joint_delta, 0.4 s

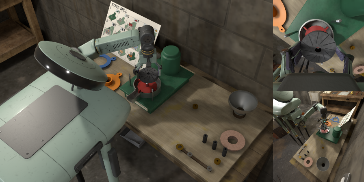R joints -69 108 67 113 64 103 91, 624 53 198, 0 -1 -100, 62 -78 1, 98. Torso joints 588. Base. Camera -303 -647 1285, 53 45 -72, 61 -79 -5

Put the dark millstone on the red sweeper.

R480466538536543472506490 B500500500
